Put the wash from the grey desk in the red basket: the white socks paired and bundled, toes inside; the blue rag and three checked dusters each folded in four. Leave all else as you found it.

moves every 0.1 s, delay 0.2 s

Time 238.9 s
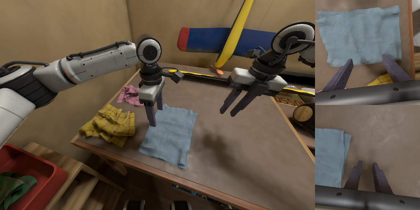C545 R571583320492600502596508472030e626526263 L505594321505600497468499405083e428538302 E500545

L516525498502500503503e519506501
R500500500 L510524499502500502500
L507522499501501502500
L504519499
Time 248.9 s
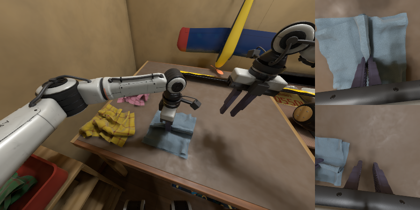C545 R571583320492600502596508472030e626526263 L513612320500600500467500406005e440545302 E500545

L500481500
L500476500500500500495
L499474500
L500473500e502482501
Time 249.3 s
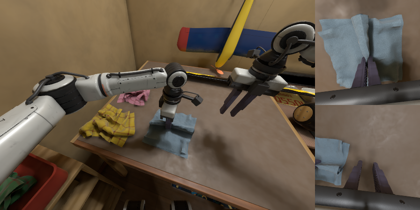C545 R571583320492600502596508472030e626526263 L513604320500600500467500406004e440542302 E500545

L498473500
L496472501
L492470501
L489468501500499501500
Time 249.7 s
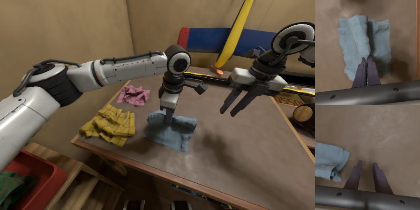C545 R571583320492600502596508472030e626526263 L512593320500600500467500406003e439535302 E500545

L487466502
L485467502500499500500e489476497
L485470502e486472495
L486472502500499500500e488473494
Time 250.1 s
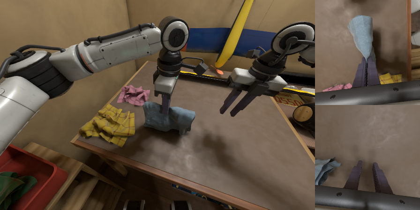C545 R571583320492600502596508472030e626526263 L506578321500600500468500405003e435526301 E500545

L488476501e491476494
L491482501e494483495
L495490501
hold
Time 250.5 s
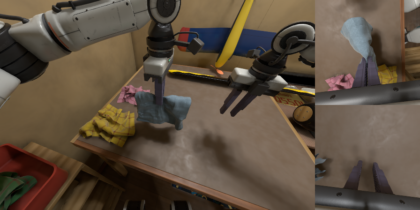C545 R571583320492600502596508472030e626526263 L501567322500600500469500405003e431516299 E500545

hold
hold
hold
hold
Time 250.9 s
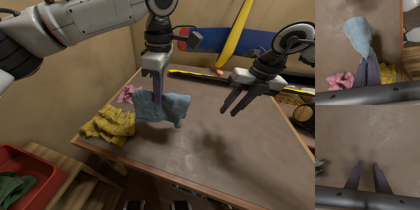C545 R571583320492600502596508472030e626526263 L500566322500600500469500405003e431516299 E500545

hold
hold
hold
hold
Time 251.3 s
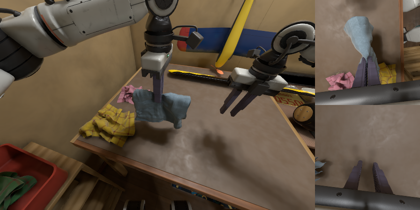C545 R571583320492600502596508472030e626526263 L500566322500600500469500405003e431516299 E500545

hold
hold
hold
hold
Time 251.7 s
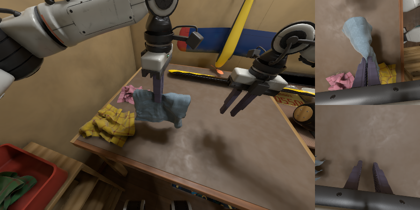C545 R571583320492600502596508472030e626526263 L500566322500600500469500405003e431516299 E500545

hold
hold
hold
hold
hold
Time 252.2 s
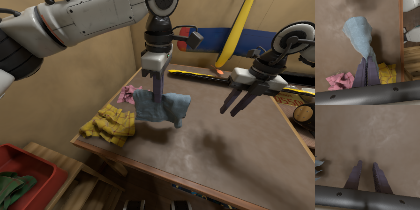C545 R571583320492600502596508472030e626526263 L500566322500600500469500405003e431516299 E500545

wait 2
R500499500 L500499500
R500495500e500494500 L500494500e501494500
R500486500e500486500 L500486500e501486500
R500479500e500481500 L500479500e501480500
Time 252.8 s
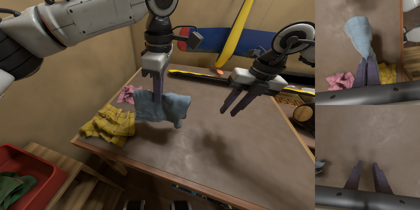C545 R571583320492600502596508472030e626525263 L500566322500600500469500405003e431515299 E500545

R500475500e500479501 L500475500e501478500
R500476500e500478501 L500476500e501478500
R500479500e500479500 L500479500e501479500
R500482500e500481500 L500482500e501481500
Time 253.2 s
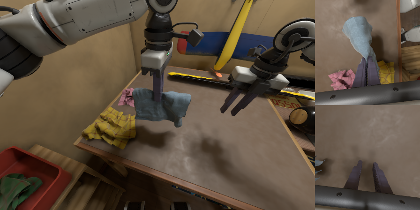C545 R571581320492600502596509472030e626524263 L500565322500600500469500405003e431514299 E500545

R500486500e500483500 L500486500e500483500
R500493500e501488500 L500493500e499489501
L500498500
hold
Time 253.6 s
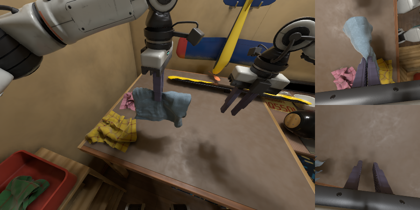C545 R571582320492600502596508472030e626525263 L500566322500600500469500405003e431515299 E500545

L500500500
hold
hold
hold
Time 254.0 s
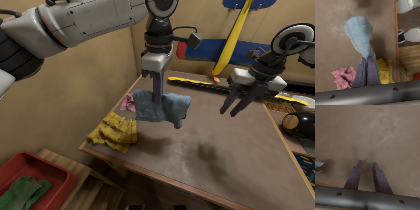C545 R571583320492600502596508472030e626526263 L500567322500600500469500405003e431516299 E500545

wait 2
B500500501
B500500510
B500500526
R499500501 L499500500500499500500 B500500543
R498499501500499500500 L498500500 B500500555
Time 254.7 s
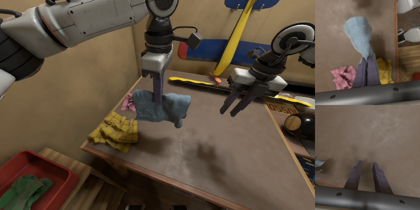C545 R571583320492600502596509472030e626526261 L500567322500600500469500405003e432516300 E500545

B500500562
R499500500 B500500562
B500500555
B500500542
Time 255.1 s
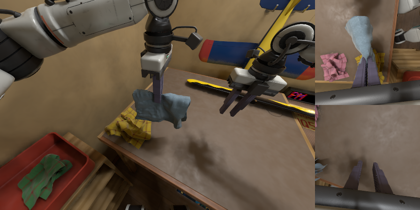C545 R570583320492600502596509473030e627526260 L500567322500600500469500405003e433516300 E500545

B500500526
R502500499
L502500500
hold
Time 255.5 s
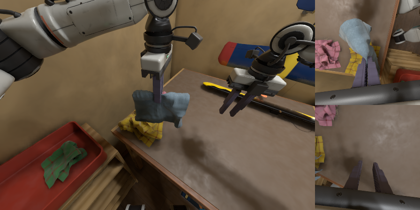C545 R571583320492600502596508473030e626526263 L500567322500600500469500405003e431516299 E500545

hold
hold
hold
hold
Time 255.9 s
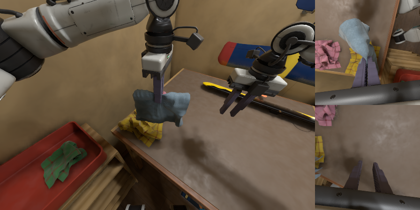C545 R571583320492600502596509473030e626526263 L501567322500600500469500405003e431516299 E500545

hold
hold
hold
hold
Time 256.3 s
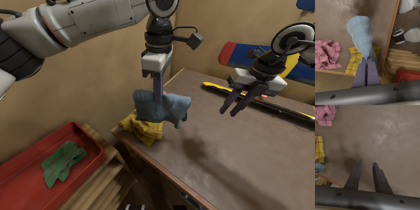C545 R571583320492600502596509473030e626526263 L501567322500600500469500405003e431516299 E500545

hold
hold
hold
hold
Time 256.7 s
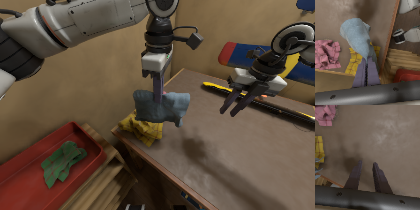C545 R571583320492600502596509473030e626526263 L501567322500600500469500405003e431516299 E500545

hold
hold
hold
hold
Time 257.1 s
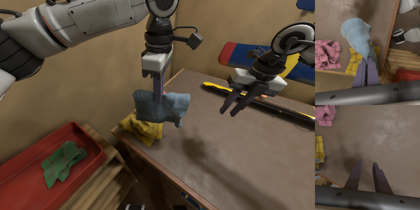C545 R571583320492600502596509473030e626526263 L501567322500600500469500405003e431516299 E500545

hold
hold
L489502500500501500500
L477505500500502500500
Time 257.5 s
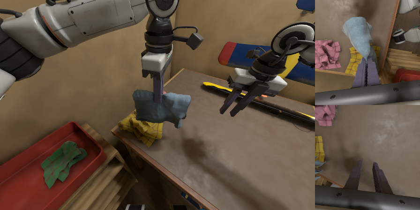C545 R571583320492600502596509473030e626526263 L500567322500600500469500405003e431516299 E500545

L468507500500503500500
L462508500499504500500
L457508500499504500500
L453509500500505500500e460507487
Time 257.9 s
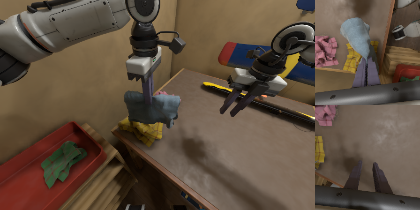C545 R571583320491600502596509473030e626526263 L485570322500600500464500407003e418519297 E500545

L451510500500505501500e458507483
L449510499499505501500e458510480
L448509497499505500500e459512477
L449508495500505500500e461510474
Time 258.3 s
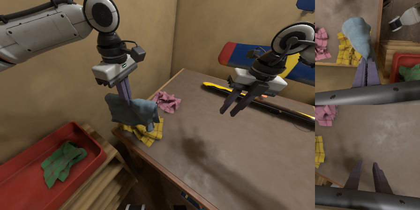C545 R571583320491600502596509473030e626526263 L463574322501600500457500410003e399524290 E500545

L451507493500504501500e464509472
L453507491500504501500e468508471
L457505488499504501500e472506471
L461503485499503501500
